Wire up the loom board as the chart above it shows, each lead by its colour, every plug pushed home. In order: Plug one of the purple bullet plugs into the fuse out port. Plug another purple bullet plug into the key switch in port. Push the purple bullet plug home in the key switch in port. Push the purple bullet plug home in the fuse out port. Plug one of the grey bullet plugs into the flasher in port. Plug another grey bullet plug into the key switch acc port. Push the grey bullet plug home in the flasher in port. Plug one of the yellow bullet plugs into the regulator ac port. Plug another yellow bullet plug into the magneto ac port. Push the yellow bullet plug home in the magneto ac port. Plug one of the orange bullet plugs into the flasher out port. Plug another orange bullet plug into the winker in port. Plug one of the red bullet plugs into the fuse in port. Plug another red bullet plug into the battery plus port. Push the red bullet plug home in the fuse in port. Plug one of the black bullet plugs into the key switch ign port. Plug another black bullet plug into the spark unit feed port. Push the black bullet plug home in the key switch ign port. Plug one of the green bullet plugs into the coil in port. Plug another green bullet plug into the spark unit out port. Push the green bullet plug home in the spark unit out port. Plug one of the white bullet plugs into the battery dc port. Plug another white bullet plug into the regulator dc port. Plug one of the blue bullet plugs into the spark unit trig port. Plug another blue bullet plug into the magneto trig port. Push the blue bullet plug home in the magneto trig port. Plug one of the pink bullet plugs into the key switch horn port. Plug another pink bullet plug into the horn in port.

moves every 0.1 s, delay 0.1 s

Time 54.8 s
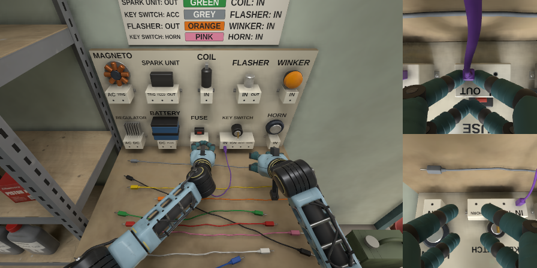C541 R548623356501561579400500500023t518480631i519520631m481520631r481481631e575621249 L499633381502531595400499503004t519509629i519489631m481495629r481504629e448613271 E500541

L496499510
L496499512
L496499511502499500500
R499499499 L496500507
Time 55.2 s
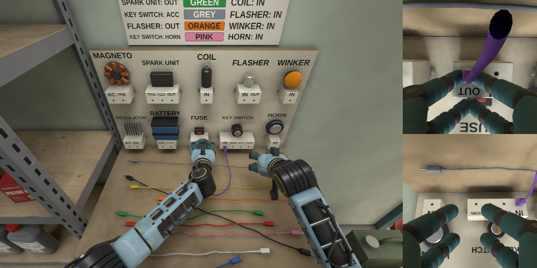C541 R548623356501562579400500500023t518480631i519520631m481520631r481481631e575621249 L499633384501527596400500501004t518509629i519488631m481495629r481504629e450612272 E500541

hold
Lt501468478i500548452
hold
hold
